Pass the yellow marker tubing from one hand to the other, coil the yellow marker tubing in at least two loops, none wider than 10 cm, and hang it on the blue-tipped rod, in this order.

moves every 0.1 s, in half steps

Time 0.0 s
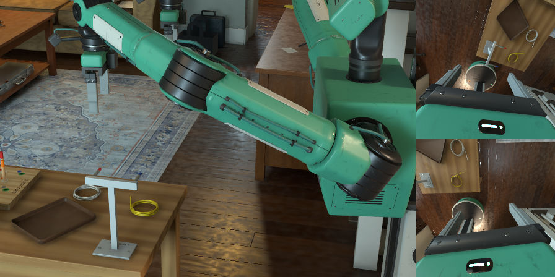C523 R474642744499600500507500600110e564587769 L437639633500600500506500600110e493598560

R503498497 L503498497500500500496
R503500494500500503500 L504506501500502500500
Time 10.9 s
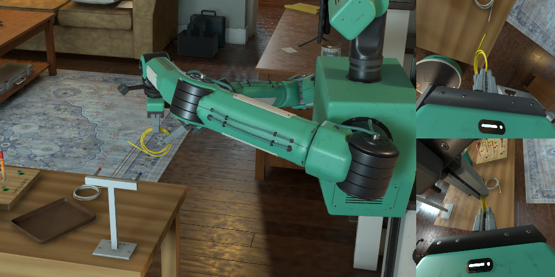C523 R469701716422561486495517598005e580689783 L463693717497597522495477597003e494631616

hold
hold
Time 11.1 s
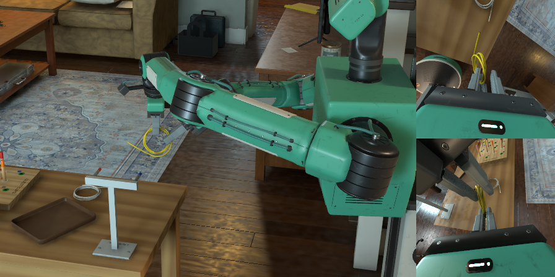C523 R469701716422561486495517598005e580689783 L463693717497597522495478597024e494631616

hold
L501492496
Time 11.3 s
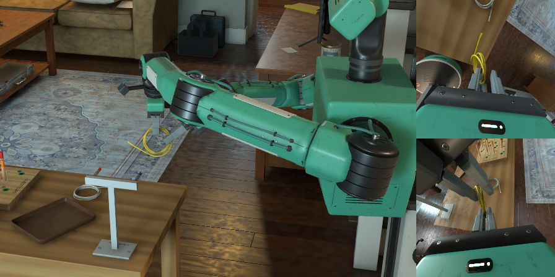C523 R469701716422561486495517598005e580689783 L463693717497597522495478597024e494631616

L503484494
L501470490
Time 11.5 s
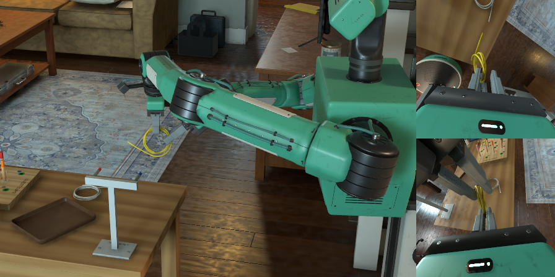C523 R469701716422561486495517598005e580689783 L463692716497597522495478597024e494630616

L500452486
L493438476500500500507
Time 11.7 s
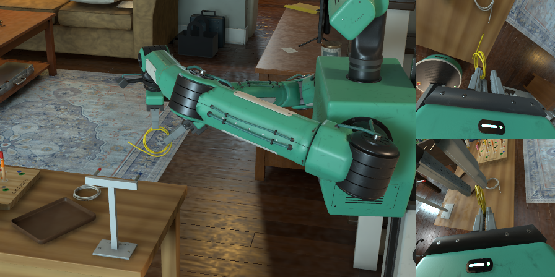C523 R469701716422561486495517598005e580689783 L462686715497597522495477597024e494627614

L480434463
R501496490 L466440452500500500511
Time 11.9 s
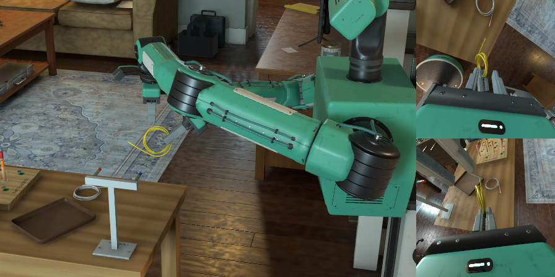C523 R469701716422561486495517598005e580689783 L459679711497597522495478597040e493624611

R501496479503502497500 L453448445
R499494459504506496500 L455462449500500500504
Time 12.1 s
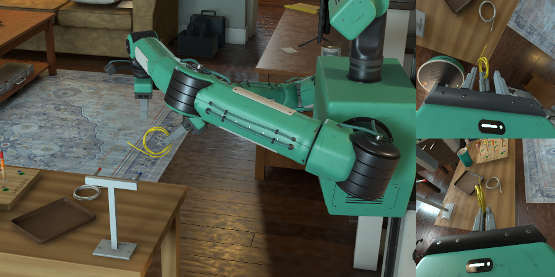C523 R469701713423562487496516599005e578691781 L454675705497597522495477597045e492622607

R497492435506508492500 L465474459
R497488418506510489500 L482484476
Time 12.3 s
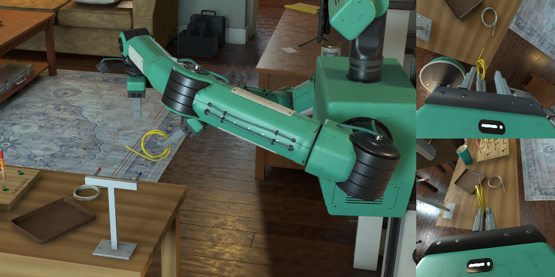C523 R469700706424565491500514599005e570697777 L451672701497597522495477597045e491621604

R497484407507512487500
R497484401507512487500
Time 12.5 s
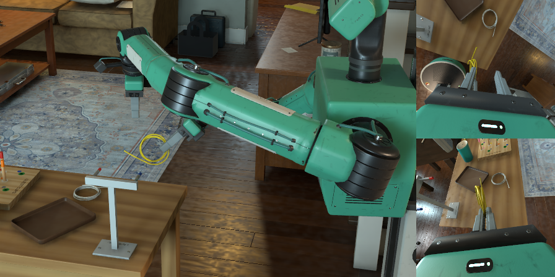C523 R468699696427568496505512599005e558704768 L450672701497597522495478597045e491620604

R497484398507512487500
R498486400507512487500e378518393
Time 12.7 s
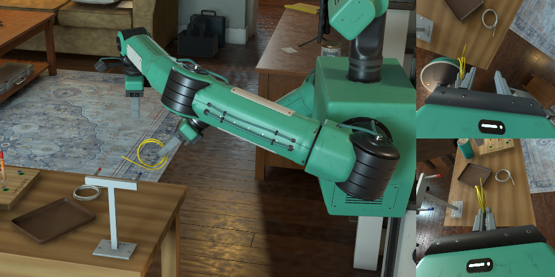C523 R467698685430572500510509599005e544708757 L450672701497597522495478597045e491620604

R497486401507512487500e388506391
R497486404507512487500e399496394
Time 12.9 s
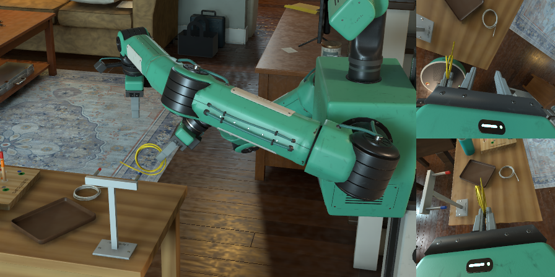C523 R467696675434575505515506599005e532709746 L450672701497597522495478597045e491620604

R499486411506510489500e405458425
R500488426506508492500e412416472
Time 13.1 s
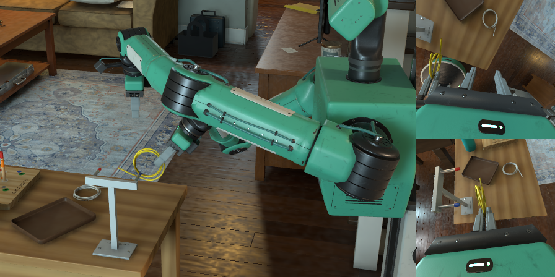C523 R466695666437577510519503598005e522706736 L450672701497597522495478597045e491620604

R500492452504506493500e434412499
R501496470500504494500e460440500
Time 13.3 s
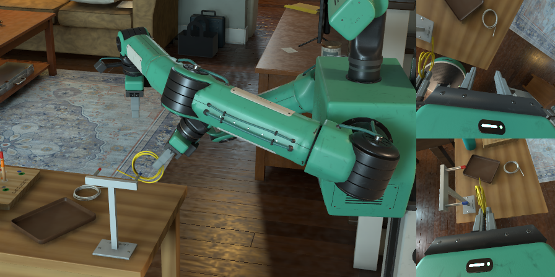C523 R466695662439578512521501598005e514696736 L450672701497597522495478597045e491620604

hold
hold
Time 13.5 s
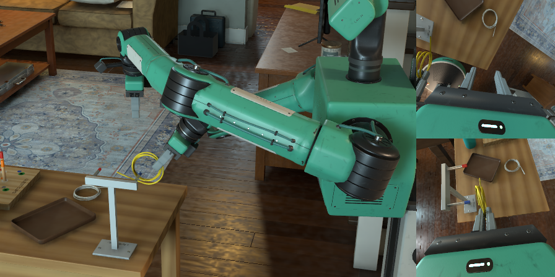C523 R466695661440579512521502598005e512693736 L450672701497597522495478597045e491620604

R501498499
hold
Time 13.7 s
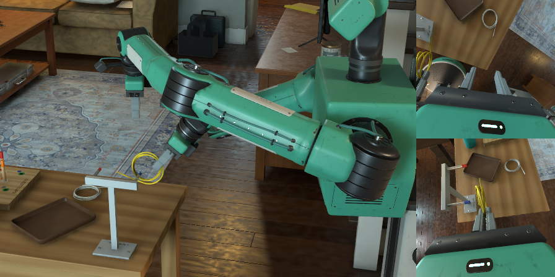C523 R466695661440579512521502598005e512693736 L450672701497597522495478597045e491620604

R501496496
R500494492e493490496
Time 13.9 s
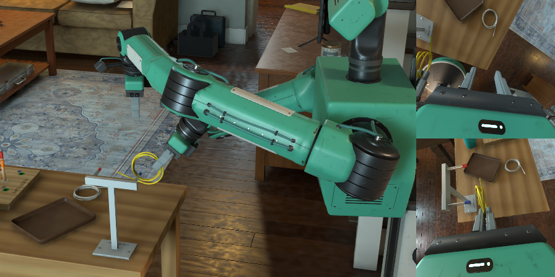C523 R466694660440579511521502598005e512693736 L450672701497597522495478597045e491620604

R499492482e486484489
R497492469e479480479
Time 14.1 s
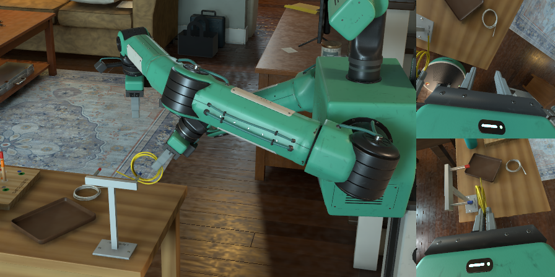C523 R466694658439579512521502598005e510691735 L450672701497597522495478597045e491620604

R493494456e475480469
R490496448e472478463
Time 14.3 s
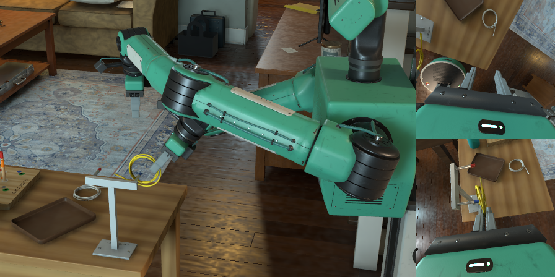C523 R465693654439579512521502598005e507689731 L450672701497597522495478597045e491620604

R490500448e472472463
R491506452e473466473
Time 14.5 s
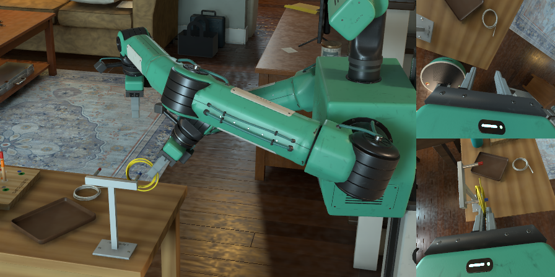C523 R463694648440579512521502598005e504686727 L450672701497597522495478597045e491620604

R493512462e479466484
R494522477e487470499
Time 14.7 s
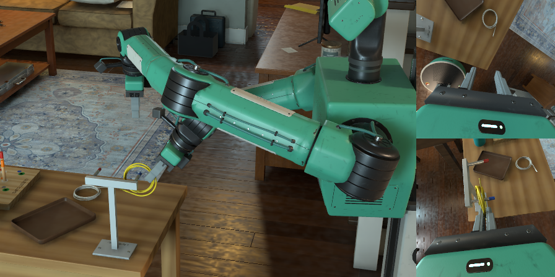C523 R462695645439579512521502598005e502683725 L450672701497597522495478597045e491621604

R496528487e493472507
R497528494e497480508
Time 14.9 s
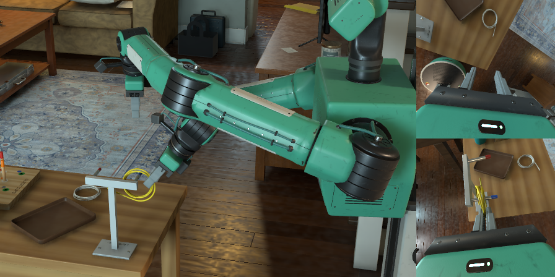C523 R462699644439579512521502598005e501680726 L450672701497597522495478597045e491620604

R499526496501500499500e500496506
R500518497
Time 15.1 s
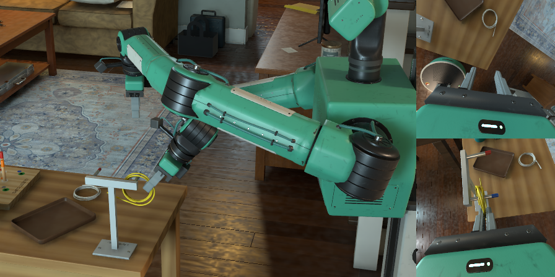C523 R461702644440579512521501598005e501679727 L450672701497597522495478597045e491620604

R500510497
hold
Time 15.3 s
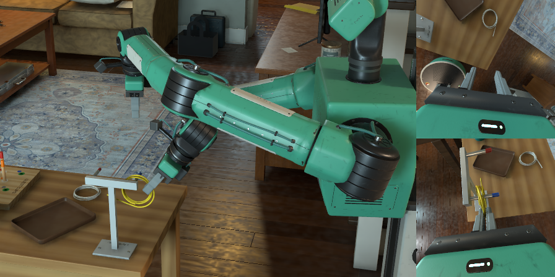C523 R461702644440579512521501598005e501679727 L450672701497597522495478597045e491621604

hold
hold
R503498497500500500519
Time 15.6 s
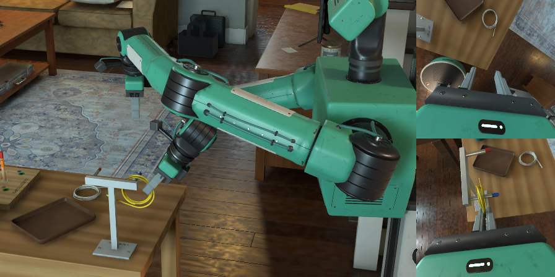C523 R461702644440579512521501598005e501679727 L450672701497597522495478597045e491621604

hold
hold
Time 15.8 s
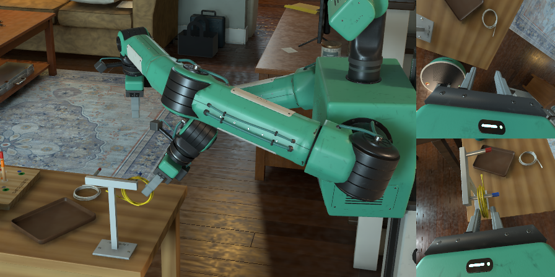C523 R461702644440579512521501598024e501680727 L450672701497597522495478597045e491621604

R501498499
R504494499
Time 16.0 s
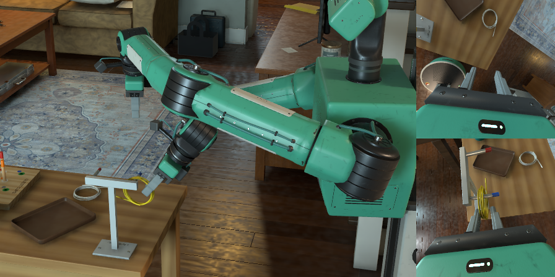C523 R461702644440579512521501598024e501680727 L450672701497597522495478597045e491621604

R510488499e496484501
R518476496e489462503
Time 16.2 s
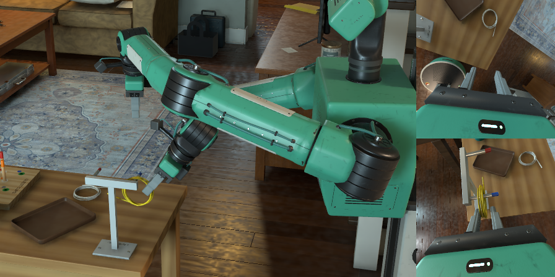C523 R462702644440579512521501598024e501678727 L450672701497597522495478597045e491620604

R530462493e482436501
R538448493500500500507e479416501
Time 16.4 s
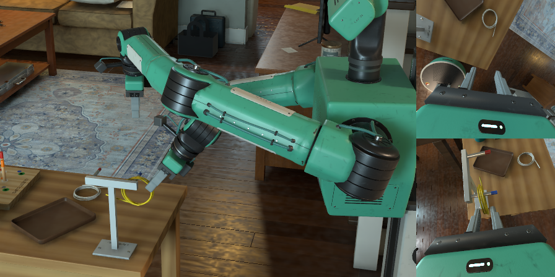C523 R465698643440579512521501598024e499672727 L450672701497597522495478597045e491620604

R548434494e479392501
R555426499500500500510e484380501
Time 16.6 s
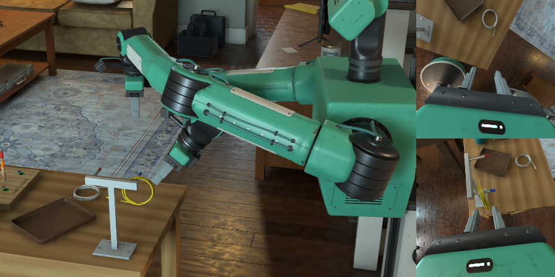C523 R469692643439579512521501598031e496661727 L450672701497597522495478597045e491620604

R558420501e492368503 Le500506503
R554426503501500499504e500376503
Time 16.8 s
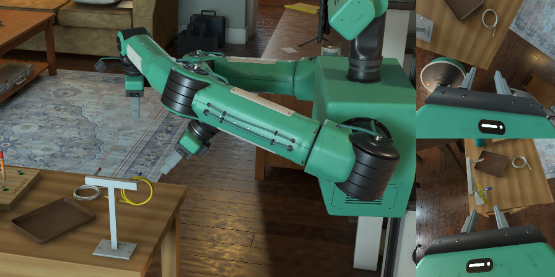C523 R475683643439578512521502598041e495647727 L450672701497597522495478597045e491620604

R541444504e507400501
R524466501e508434503
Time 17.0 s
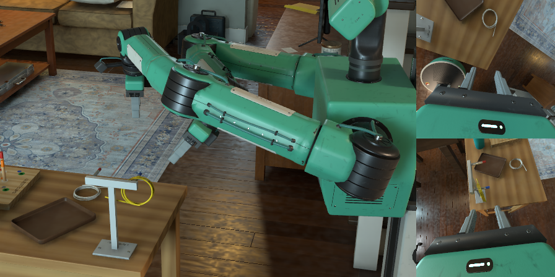C523 R480677644439578512521501598045e496636727 L451672701497597522495478597045e491620604

R510484499 Le503498506
hold
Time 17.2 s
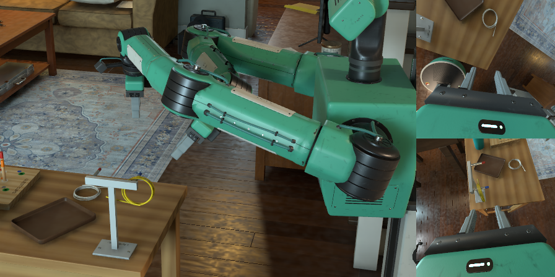C523 R481675644440579512521501598045e497632727 L450672701497597522495478597045e491620604

R503498497
hold
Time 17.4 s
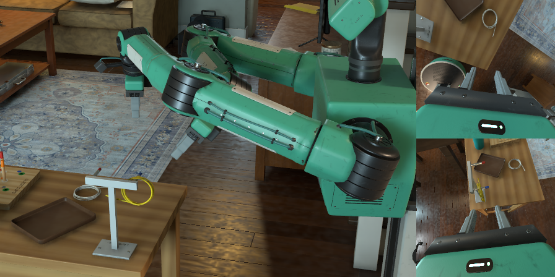C523 R481675644440579512521501598045e497632727 L450672701497597522495478597045e491620604

hold
hold
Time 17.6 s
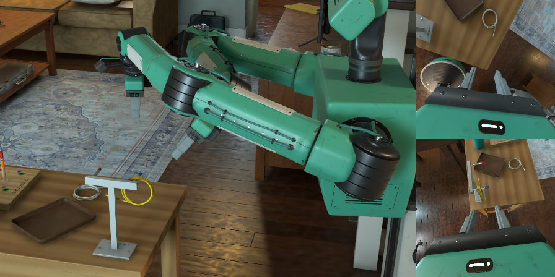C523 R481675644440579512521501598045e497632727 L450672701497597522495478597045e491620604

hold
hold
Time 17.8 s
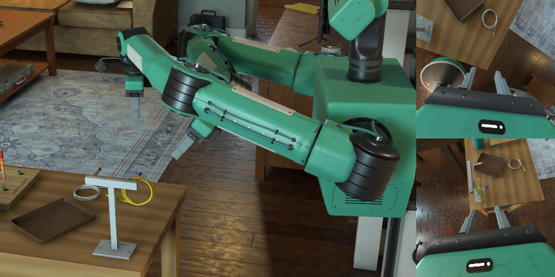C523 R481675644440579512521501598045e497632727 L450672701497597522495478597045e491620604

hold
hold
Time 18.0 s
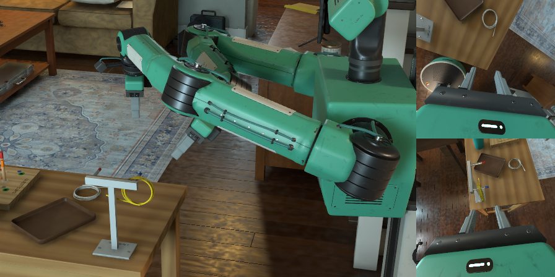C523 R481675644440579512521501598045e497632727 L450672701497597522495478597045e491620604

hold
hold
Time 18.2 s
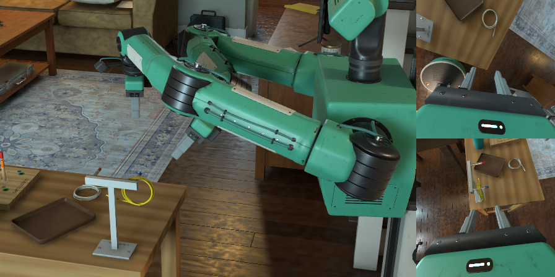C523 R481675644440579512521501598045e497632727 L450672701497597522495478597045e491620604

done
